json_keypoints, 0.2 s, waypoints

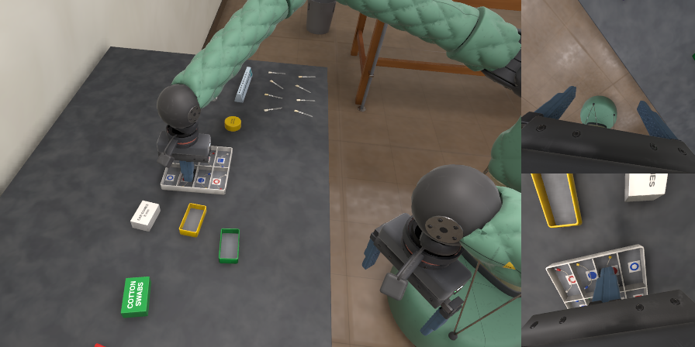R 903 -470 19, 0 0 -100, 81 -59 0, 0. L 789 44 186, 0 0 -100, 0 -100 0, 110. Camera 1123 148 721, -39 -56 -73, -84 53 4
{"right": {"points": [902.8, -469.1, 138.9, 895.0, -463.7, 18.9, 911.2, -475.5, 19.0]}, "left": {"points": [789.4, 43.9, 305.8, 789.1, -20.9, 185.6, 789.1, 109.1, 185.9]}}

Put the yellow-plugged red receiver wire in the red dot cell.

{"right": {"points": [903.0, -469.8, 138.7, 888.8, -459.8, 18.6, 917.7, -481.0, 18.8]}, "left": {"points": [789.2, 43.4, 305.9, 789.0, -21.4, 185.8, 789.0, 108.6, 186.0]}}
